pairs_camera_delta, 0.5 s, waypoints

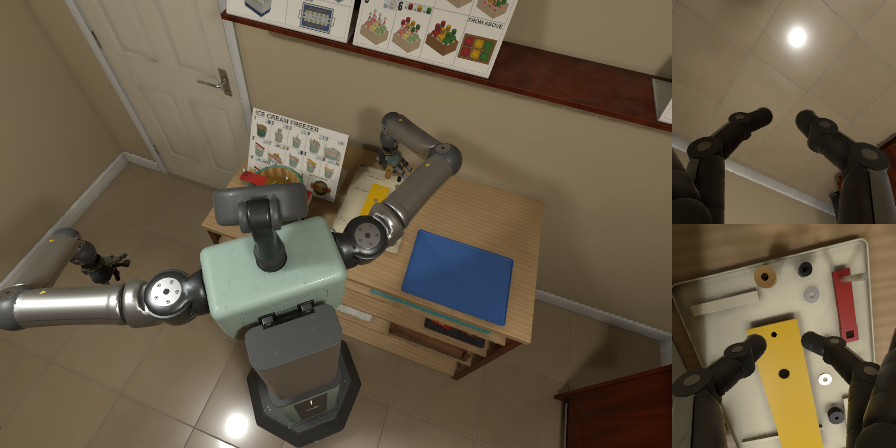R 224 -231 1557, 12 35 93, 87 41 -27, 29, tips 0 -24 145, 23 96 135, 0 22 146, -23 103 129. L -793 211 1344, -4 52 85, 19 84 -51, 19, tips 0 19 145, 23 -102 129, 0 -17 147, -23 -103 129. Base. Camera 1327, 3 -53 -85

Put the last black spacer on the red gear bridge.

R: position x=+65 y=+6 z=+89 rotation rx=+7.8 ry=-11.1 rz=-21.1 grip=+1 thumb thumb_x=+0 thumb_y=-1 thumb_z=+0 index index_x=+0 index_y=+4 index_z=-4 middle middle_x=+0 middle_y=+0 middle_z=+0 ring ring_x=+0 ring_y=+0 ring_z=+0 | L: position x=+0 y=+0 z=+0 grip=+1 thumb thumb_x=+0 thumb_y=+0 thumb_z=+0 index index_x=+0 index_y=+0 index_z=+1 middle middle_x=+0 middle_y=+0 middle_z=+0 ring ring_x=+0 ring_y=-1 ring_z=-1 | base forward=+0 left=+0 turn_left=+0.0
